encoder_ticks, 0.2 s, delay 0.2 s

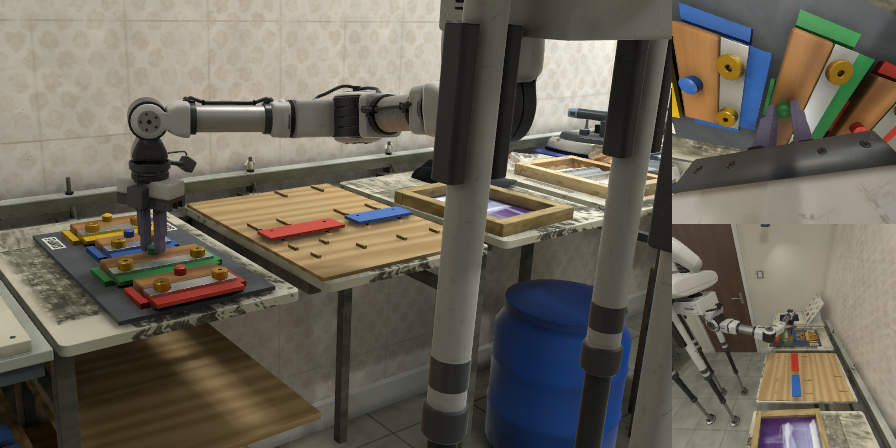R joints 14 78 -88 86 78 -91 132, 736 283 50, 0 0 -100, -86 -50 -1, 19. Torso joints 665. Base. Camera -467 753 478, 78 -56 -29, -58 -82 3
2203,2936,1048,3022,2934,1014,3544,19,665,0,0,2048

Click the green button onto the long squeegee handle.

2198,2926,1039,3009,2926,1021,3538,0,665,0,0,2048
